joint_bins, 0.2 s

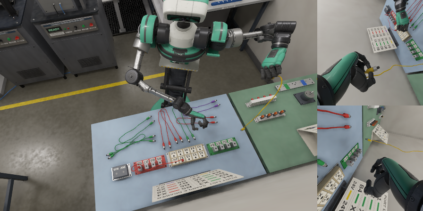R joints 57 13 -80 88 44 -25 -57, 490 207 1026, 79 36 -50, -42 91 0, 14, tips 17 26 106, 17 67 108, 6 43 74, -10 40 66, -21 39 59. L joints 93 112 -46 124 103 -74 -43, 332 446 1383, 50 50 -71, -71 71 0, 2, tips 19 -34 106, 19 -57 108, 7 -45 62, -10 -43 56, -22 -41 51. Torso joints 381. Base. Camera 884 52 2021, -46 -12 -88, -20 98 -3

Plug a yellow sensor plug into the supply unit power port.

128 128 128 128 128 128 128 37 128 128 128 128 128 128 128 128 128 128 128 128 128 128 128 126 115 143 117 128 113 125 0 128 128 128 128 127 128 128 128 128 128 128 128 128 128 128 128 128 128 128
